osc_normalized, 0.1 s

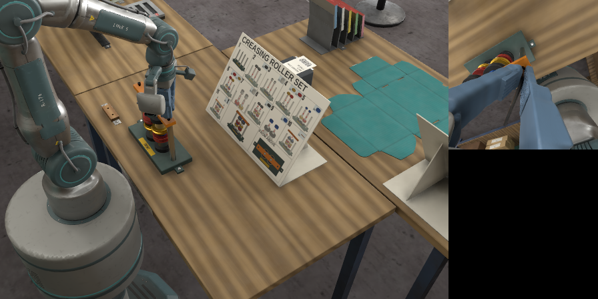R 338 -26 213, -1 0 -100, -83 -55 1, 4. Base. Camera -264 -873 1111, 49 50 -71, 71 -70 0

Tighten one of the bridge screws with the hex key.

[-0.002, -0.004, -0.012, -0.001, 0.003, 0.072, 1.00, 0.000, 0.000, 0.000]
